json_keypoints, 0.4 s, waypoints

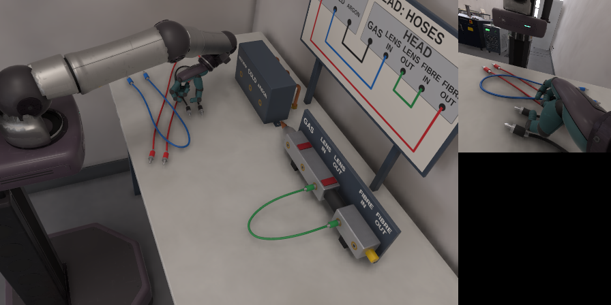R 481 189 28, -24 -42 -88, -97 14 19, 14, tips 17 26 106, 18 68 108, 7 44 74, -10 40 66, -22 39 59. Base. Camera 190 -749 874, 31 60 -74, 93 -36 9
{"arm": {"points": [510.0, 238.7, 133.3, 498.1, 186.3, 24.6, 464.7, 191.3, 31.3], "thumb": [17.3, 26.4, 106.1], "index": [17.6, 67.6, 107.8], "middle": [6.6, 44.0, 74.1], "ring": [-10.0, 40.3, 66.0], "little": [-21.6, 39.5, 59.3]}, "base": [0.0, 0.0, 0.000]}

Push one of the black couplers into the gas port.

{"arm": {"points": [499.3, 223.1, 113.4, 502.1, 176.0, 1.7, 467.8, 180.2, 4.5], "thumb": [17.0, 25.7, 106.6], "index": [17.6, 67.5, 107.8], "middle": [6.6, 44.0, 74.2], "ring": [-10.0, 40.2, 65.4], "little": [-21.8, 39.7, 58.7]}, "base": [-0.1, 0.1, 0.000]}
